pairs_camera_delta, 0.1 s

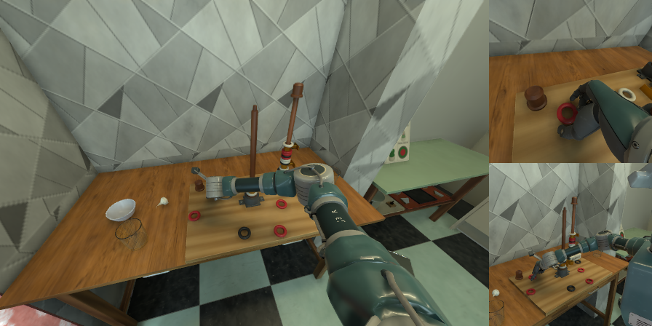R -152 135 786, -43 59 68, 43 -53 73, 40, tips 16 9 124, 15 83 125, 6 44 74, -10 40 66, -22 39 59. Base. Head -25 35. Camera 609, 0 -81 -58

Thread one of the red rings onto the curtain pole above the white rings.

position x=+0 y=+7 z=+5 rotation rx=+0.1 ry=+0.0 rz=+0.1 grip=-2 thumb thumb_x=-1 thumb_y=+0 thumb_z=+0 index index_x=+0 index_y=-1 index_z=+0 middle middle_x=+0 middle_y=+0 middle_z=+0 ring ring_x=+0 ring_y=+0 ring_z=-1 little little_x=+0 little_y=+0 little_z=+0 | base forward=+0 left=+0 turn_left=+0.0
